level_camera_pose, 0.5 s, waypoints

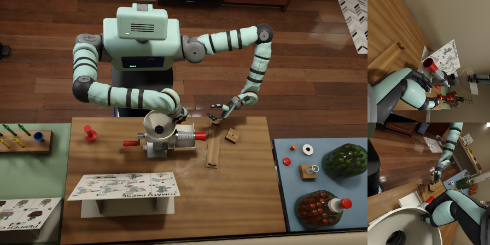R 97 1110 472, -22 96 -16, 92 26 29, 0, tips 12 35 104, 17 44 105, 3 44 104. L 275 1204 569, -97 -24 1, 16 -62 77, 24, tips 13 -21 105, 18 -58 106, 3 -57 105. Base. Camera 2173, 11 92 38, 99 -12 0
R524778368478596484592526529000t500500500i500500500m500500500 L569801392403476501516438577024t500500500i500500500m500500500 B500500500

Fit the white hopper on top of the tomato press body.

R524782368477596484592526529000t504517493i499485493m500497499 Li500501500m500501500
